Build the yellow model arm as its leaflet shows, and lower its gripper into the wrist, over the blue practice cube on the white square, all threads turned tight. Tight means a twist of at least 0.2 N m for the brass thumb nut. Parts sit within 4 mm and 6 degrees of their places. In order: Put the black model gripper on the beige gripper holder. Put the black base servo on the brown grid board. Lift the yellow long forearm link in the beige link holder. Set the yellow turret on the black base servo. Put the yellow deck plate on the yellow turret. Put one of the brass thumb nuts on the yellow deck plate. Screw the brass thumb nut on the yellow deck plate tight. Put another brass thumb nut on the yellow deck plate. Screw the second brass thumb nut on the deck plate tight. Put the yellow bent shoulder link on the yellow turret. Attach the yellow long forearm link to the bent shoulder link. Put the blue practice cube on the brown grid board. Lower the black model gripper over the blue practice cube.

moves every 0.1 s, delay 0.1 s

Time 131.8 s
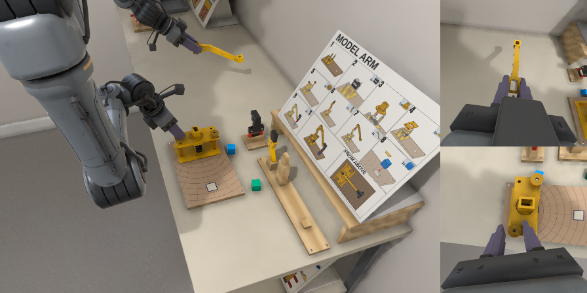C545 R469678442534592520555498417038e454618349 L482655528573567513518500402022e395548548

R499501499491497514500e494501502
R498501499491497514500
R499500499492498514500
R499500500492498513500e485501509
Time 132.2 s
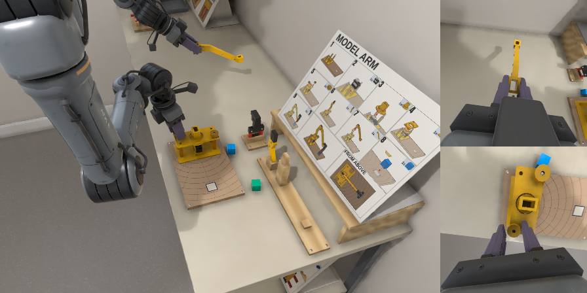C545 R469678441512599507559499419035e450618352 L482655528573567513518500402022e395548548

R499500499493498511500
R500500498496499507500
R498500500498499504500
hold
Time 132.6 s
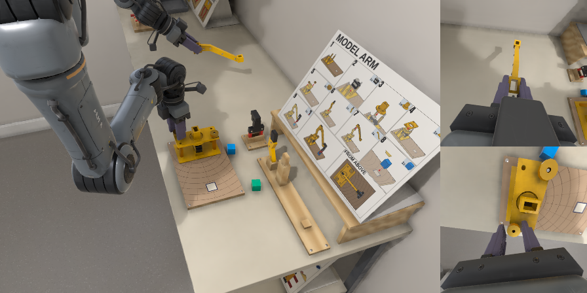C545 R468678441500600500561500421035e447618355 L482655528573567513518500402022e395548548

hold
R501500500500500500465
hold
hold
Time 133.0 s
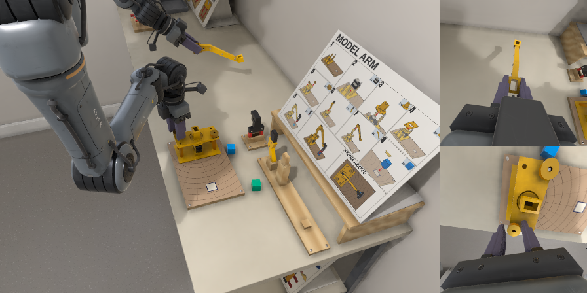C545 R468678441500600500561500421030e447618356 L482655528573567513518500402022e395548548

hold
hold
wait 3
R500500501500523500500e499500499
R500500501500546500500
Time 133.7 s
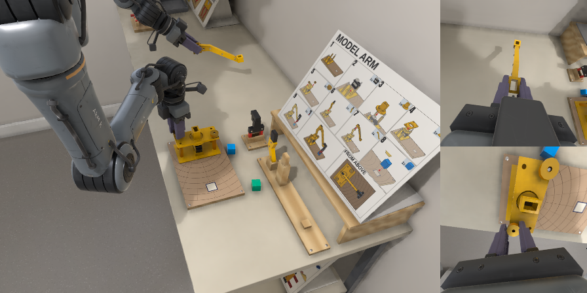C545 R468678441500600500557500418025e447618356 L482655528573567513518500402022e395548548

R500500501500552500500
R500500501500553500500
R500500501500553499500
R500500501500553500500
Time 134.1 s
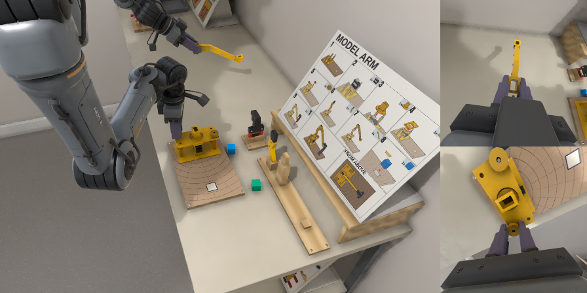C545 R468678441500600500479500402025e447618358 L482655528573567513518500402022e395548548

R500500501500553500500
R500500501500553500500e502498515
R500500500500554500500
R500500500500553500500e499499505
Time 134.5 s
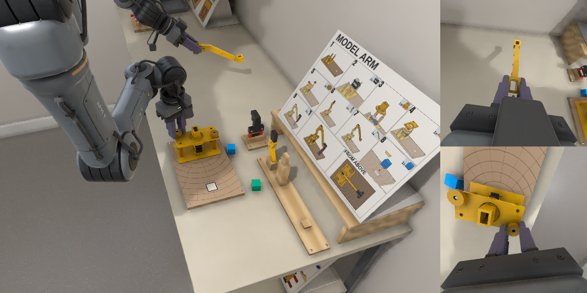C545 R468678441500600500414500448025e448617364 L482655528573567513518500402022e395548548

R500500500500553500500e498500499
R500500500500554500500e499500500
R500500500500553500500e500500499
R500500500500553500500e500500499
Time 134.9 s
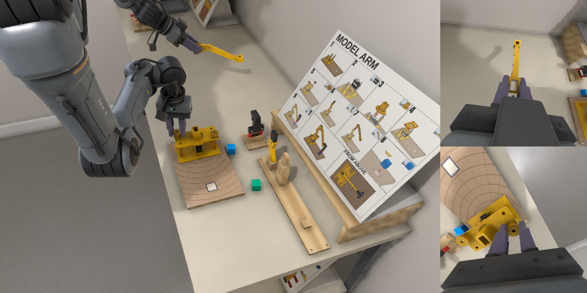C545 R468678441500600500404500528025e448617364 L482655528573567513518500402022e395548548

R500500500500553500500e500500500
R500500500500553500500e501500500
R500500500500553500500e500500500
R500500501500553500500e500500500
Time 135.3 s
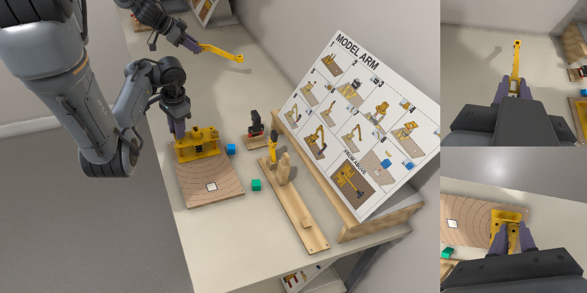C545 R468678441500600500455500589025e448617364 L482655528573567513518500402022e395548548

R499500501500554500500e500500500
R499500501500554500500e500500499
R499500501500553500500e500499500
R500500501500553500500e501499501
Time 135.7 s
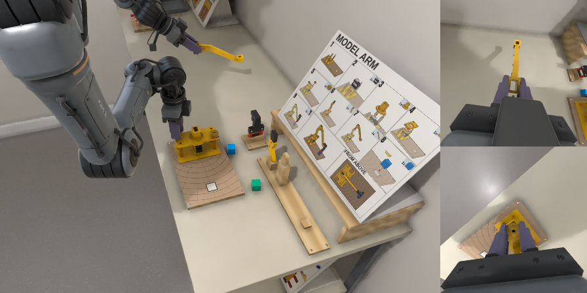C545 R468678441500600500535500594025e447617363 L482655528573567513518500402022e395548548

R500500501500553500500e501499500
R500500501500553500500e501499501
R500500501500553500500e500499501
R500500501500553500500e500500500
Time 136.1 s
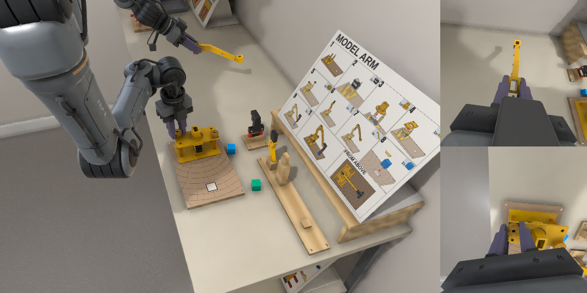C545 R468678441500600500592500538025e447617363 L482655528573567513518500402022e395548548

R500500501500553500500e501500501
R500500501500549500510e501500501
R500500501500530500509
R500500501500511500500
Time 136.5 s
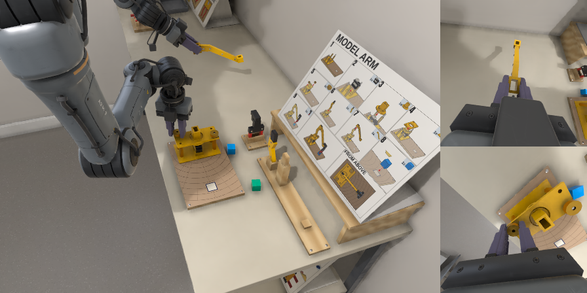C545 R468678441500600500594500466025e448617364 L482655528573567513518500402022e395548548

hold
R500500500500496500500
R500500500500476500500
R500500500500456500500
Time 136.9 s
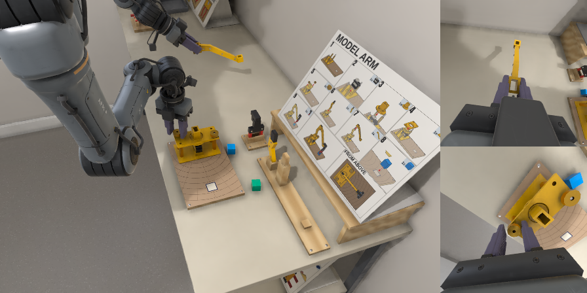C545 R468678441500600500595500468034e448617363 L482655528573567513518500402022e395548548

R500500499500449500500
R500500500500448500500
R500500500500447500500
R500499500500447501500
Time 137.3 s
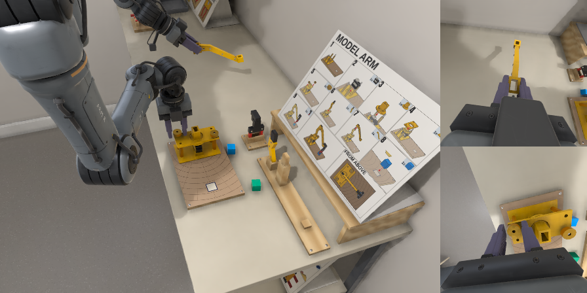C545 R468678441500600500589500545034e448618358 L482655528573567513518500402022e395548548

R500500499500447501500
R500500500500448500500
R500500500500448500500
R501500500500447501500
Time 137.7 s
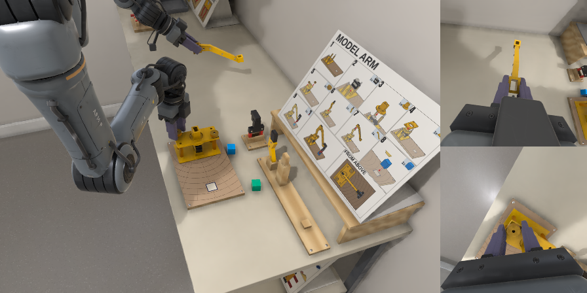C545 R468678441500600499527501596034e447619355 L482655528573567513518500402022e395548548

R500500500500448501500
R499500500501448500500
R500500500501447500500
R500500500500447500500
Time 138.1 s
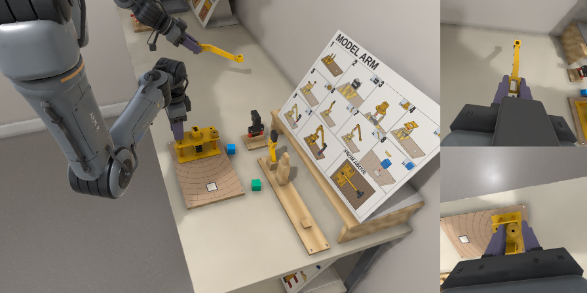C545 R468678441500600500448500586034e445619353 L482655528573567513518500402022e395548548

R500500501500447500500
R500500501500448501500
R500500500500448501500
R500500500500448500500
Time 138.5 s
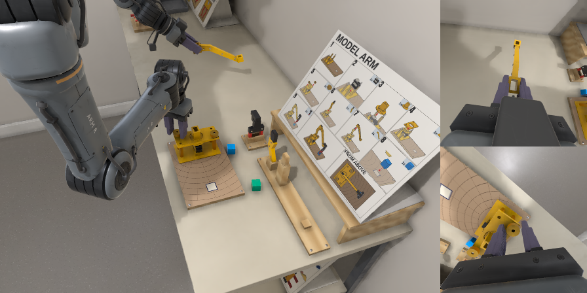C545 R468678441500600500402500520034e445619354 L482655528573567513518500402022e395548548

R500500500500447500500
R500500500500447500500
R500500500500448500500
R501500500500447500500e505498513
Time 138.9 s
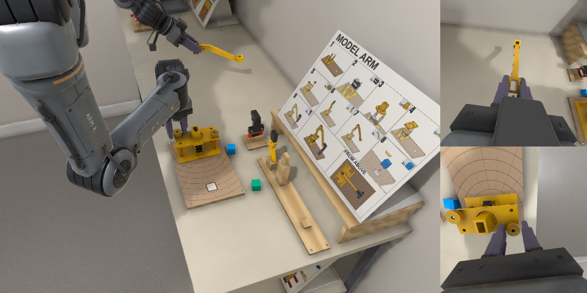C545 R468678441500600500419500442034e445618357 L482655528573567513518500402022e395548548

R501500501500447500500
R501500501500448500500
R499500500499448500500
R499500500499447500500e502498508
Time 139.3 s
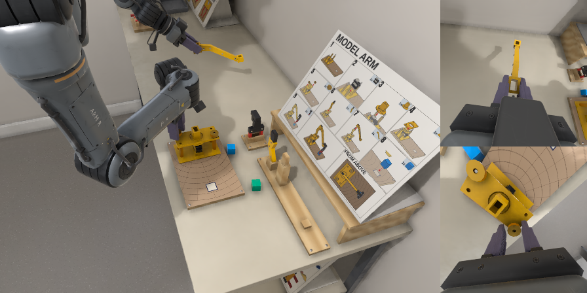C545 R468678441500600500487500401034e448617363 L482655528573567513518500402022e395548548

R500500500500447501500e500499503
R500500499500451501500e499500501
R500500500500470500500
hold
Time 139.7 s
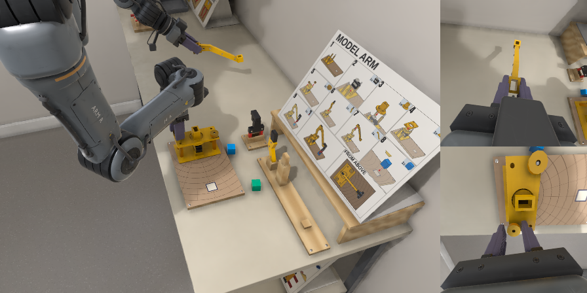C545 R468678441500600500558500419034e448617364 L482655528573567513518500402022e395548548

hold
R500500500500500500466
hold
hold
hold
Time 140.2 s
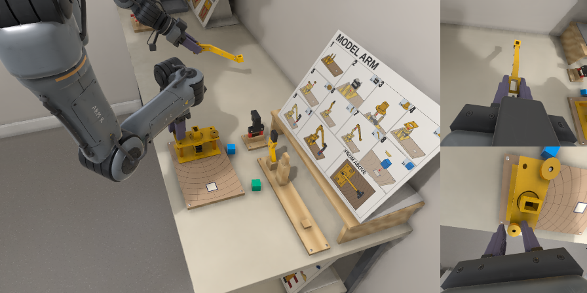C545 R468678441500600500561500421034e449617364 L482655528573567513518500402022e395548548

hold
hold
hold
hold
R500500501500523500500
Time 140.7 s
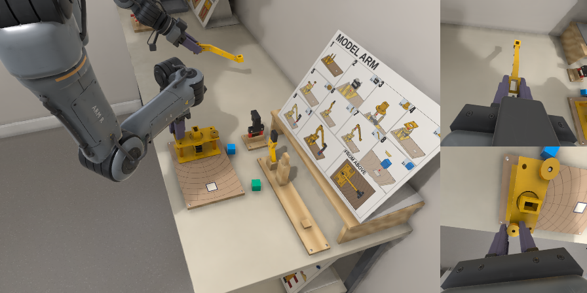C545 R468678441500600500561500421025e449617364 L482655528573567513518500402022e395548548

R500500501500546500500
R500500501500553500500
R500500501500553500500
R500500501500553500500
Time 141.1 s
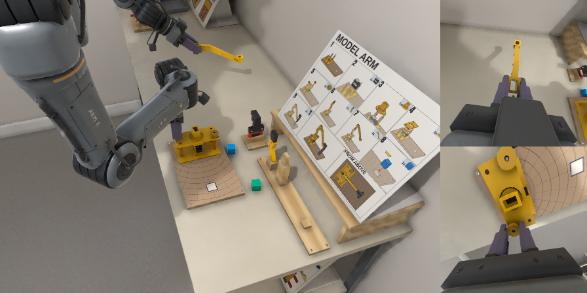C545 R468678441500600500489500401025e446618359 L482655528573567513518500402022e395548548

R500500501500553500500
R500500501500553500500
R500500501500552500500
R500500501500552500500
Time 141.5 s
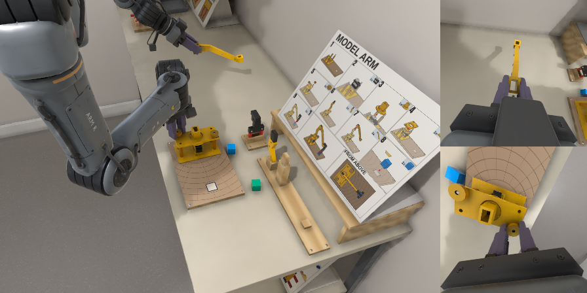C545 R468678441500600500420500440025e445618355 L482655528573567513518500402022e395548548

R500500501500553499500
R500500501500553500500
R500500501500553500500
R500500501500552500500
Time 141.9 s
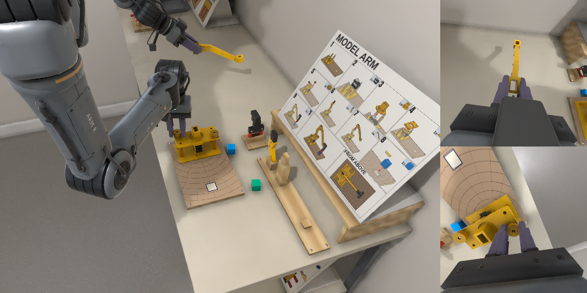C545 R468678441500600500402500518025e445618354 L482655528573567513518500402022e395548548

R500500501500552500500
R500500501500552500500
R500500501500553500500
R500500501500553500500
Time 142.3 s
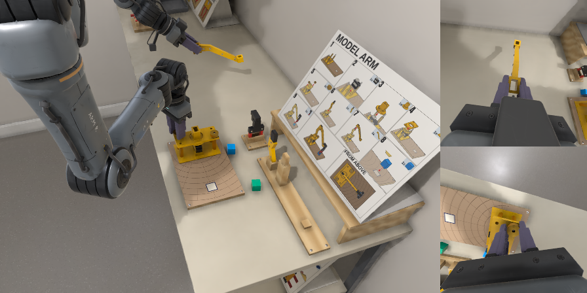C545 R468678441500600500446500584025e445618354 L482655528573567513518500402022e395548548

R500500501500553500500
R500500501500553500500
R500500501500552500500
R500500501500552500500
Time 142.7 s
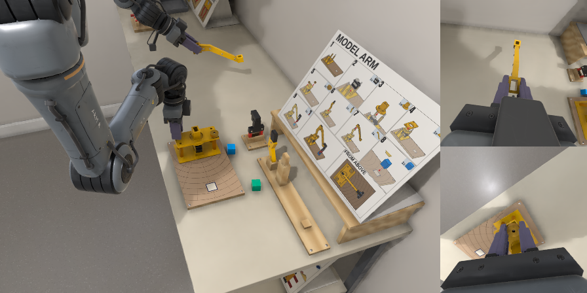C545 R468678441500600500525500597025e446618356 L482655528573567513518500402022e395548548

R500500501499553500500
R500500501499553500500
R500500501500552500500
R500500501500553500500
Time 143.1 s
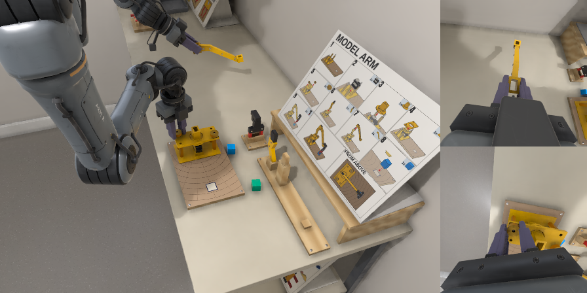C545 R468679441500600500588500547025e447618361 L482655528573567513518500402022e395548548

R500500501500553500500e500499510
R500500501500552500500e500500504
R500500501500549500510e500500502
R500500501500530500509
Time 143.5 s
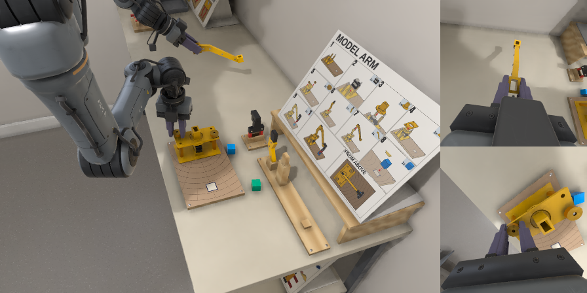C545 R468679441500600500595500470025e447617364 L482655528573567513518500402022e395548548

R500500501500510500500
hold
R500500500500496500500
R500500500500476500500
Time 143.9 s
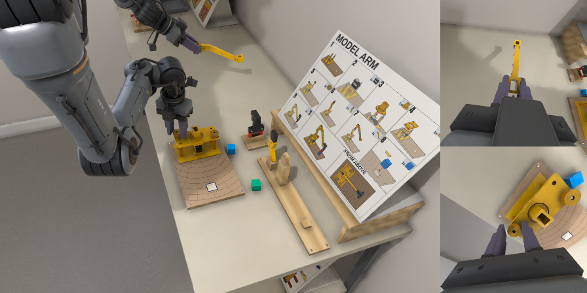C545 R468678441500600500593500463034e447617364 L482655528573567513518500402022e395548548

R500500500500456500500
R500500499500449500500
R500500500500447500500
R500500500500447500500
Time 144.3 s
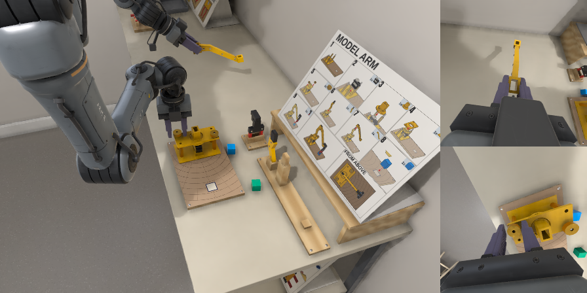C545 R468679441500600499593500536034e448618359 L482655528573567513518500402022e395548548

R500499500501447501500
R500500499501447501500
R500500500500448500500
R500500501500448500500
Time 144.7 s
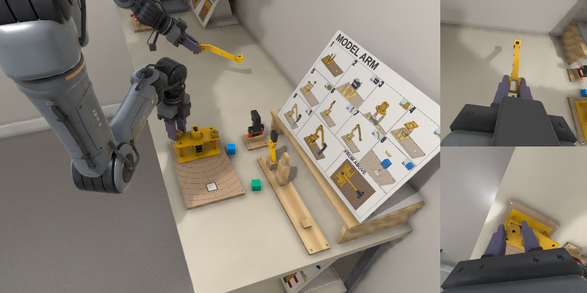C545 R468678441500600499537500593034e447619355 L482655528573567513518500402022e395548548

R501500501500447500500
R500500499500447500500
R500500499500447501500
R500500500500448501500
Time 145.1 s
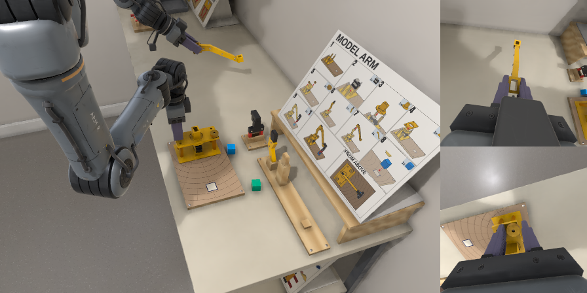C545 R468678441500600499457501590034e446619353 L482655528573567513518500402022e395548548

R500500501500448500500
R500500501500448500500
R500500500500447501500
R500500500500447501500
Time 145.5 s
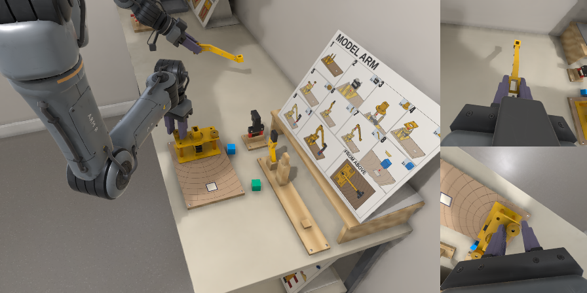C545 R468678441500600500405500530034e445619354 L482655528573567513518500402022e395548548

R500500500500447500500
R500500500500448500500
R500500500500448500500
R500500500500447500500
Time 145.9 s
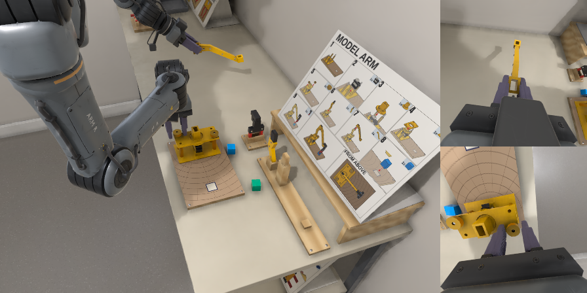C545 R468678441500600500413500451034e446618356 L482655528573567513518500402022e395548548

R500500500500447501500
R501500501500448501500e504497514
R500500501500448500500
R500500500500447500500
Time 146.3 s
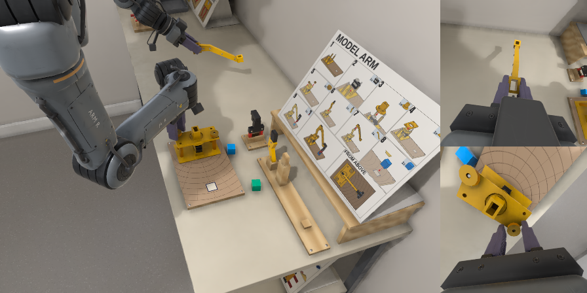C545 R468678441500600500477500403034e448618361 L482655528573567513518500402022e395548548

R500500499500447500500e502499509
R500500500500448500500e500500505
R500500500499452500500e499499502
R500500501500470500500
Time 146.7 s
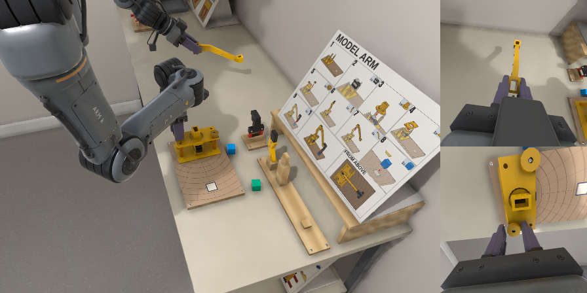C545 R468678441500600500553500415034e449617364 L482655528573567513518500402022e395548548

R499500500500490500500
hold
R500500500500500500466
hold
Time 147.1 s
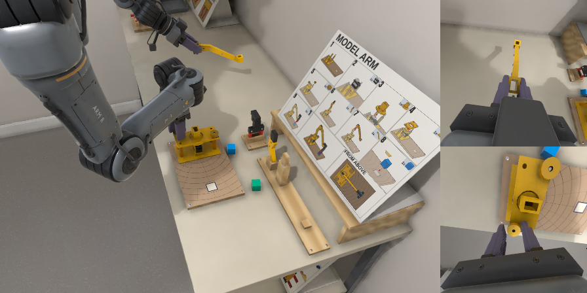C545 R468679441500600500561500421034e449617364 L482655528573567513518500402022e395548548

hold
hold
hold
hold
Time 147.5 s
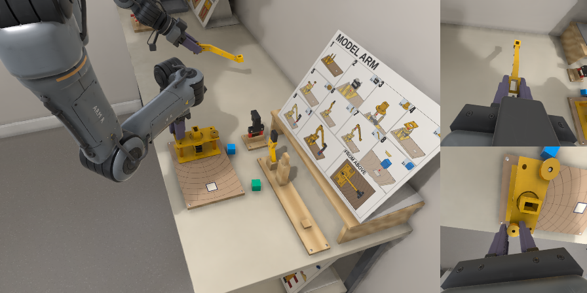C545 R468679441500600500561500421025e449617363 L482655528573567513518500402022e395548548

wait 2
R500500501500523500500
R500500501500546500500
R500500501500553500500
R500500501500553500500
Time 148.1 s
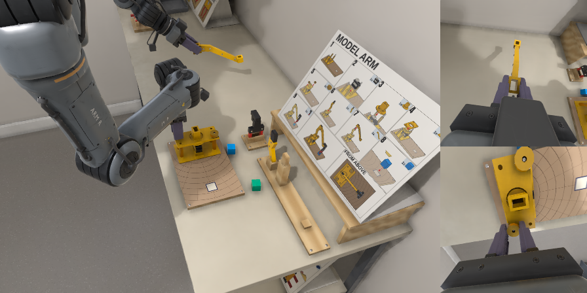C545 R468679441500600500510500401025e447618360 L482655528573567513518500402022e395548548

R500500501500553500500
R500500501500553500500
R500500501500553500500
R500500501500553500500
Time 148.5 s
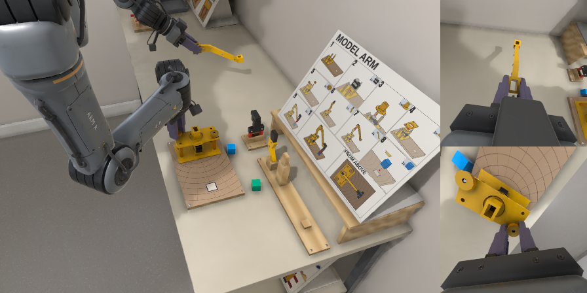C545 R468679441500600499434500425025e445618356 L482655528573567513518500402022e395548548

R500500501500552500500
R500500501500552500500
R500500501500553500500
R500500501500553499500
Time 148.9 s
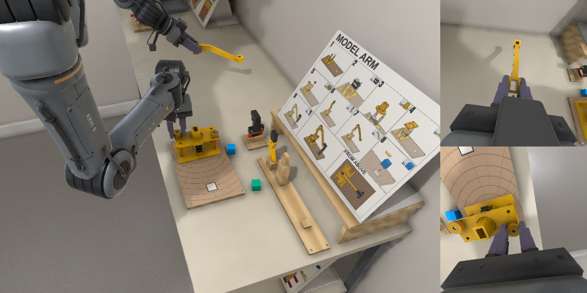C545 R468679441500600500400500498025e445619354 L482655528573567513518500402022e395548548

R500500501500553499500
R500500501500553500500
R500500501500553500500
R500500501500552499500
